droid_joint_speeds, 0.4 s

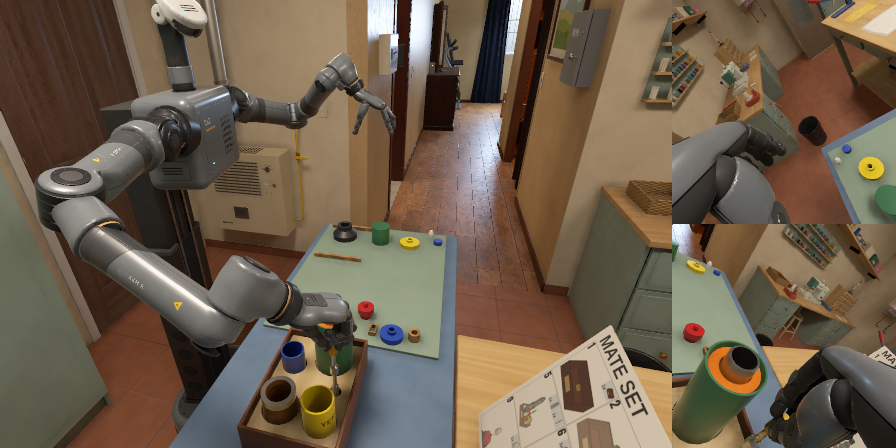R joints -4 87 -17 71 -38 48 103, 509 -539 184, 12 7 -99, 86 49 14, 2, tips 17 37 124, 24 55 124, 6 56 125, -13 40 65. L joints 42 60 -21 125 53 -96 51, 565 216 377, 0 0 -100, -100 0 0, 96, tips 17 13 122, 29 -106 123, 6 -107 125, -18 -107 121. Torso joints 802. Base. Camera 589 -1009 663, -12 88 -46, 99 11 -4

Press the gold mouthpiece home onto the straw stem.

[0.11, -0.13, -0.10, -0.12, -0.04, -0.01, -0.08, 1.00, 0.005, 0.024, -0.017, 0.000, -0.014, -0.008, 0.000, -0.012, -0.009, 0.000, 0.000, -0.007, 0.04, -0.02, -0.04, -0.03, -0.01, 0.00, 0.00, 0.00, 0.000, 0.000, 0.000, 0.000, 0.000, 0.000, 0.000, 0.000, 0.000, 0.000, 0.000, 0.000, -0.001, 0.000, 0.000, 0.000]
